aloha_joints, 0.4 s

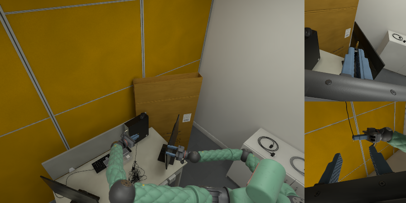R joints 67 -4 -85 113 -3 -33 69, 446 506 546, 15 99 6, -99 15 0, 55. L joints 32 128 -64 107 32 51 63, 496 768 608, 81 -53 -26, -55 -83 0, 6. Torso joints 826. Camera -384 524 1702, 77 11 -63, 14 -99 1
[0.562, 2.241, -1.115, 1.875, 0.553, 0.889, 1.094, 0.06, 1.167, -0.065, -1.484, 1.966, -0.061, -0.571, 1.202, 0.50, 0.826]

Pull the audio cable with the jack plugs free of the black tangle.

[0.588, 2.246, -1.116, 1.995, 0.562, 0.829, 1.047, 0.00, 1.142, -0.140, -1.474, 1.837, -0.120, -0.515, 1.219, 0.50, 0.826]
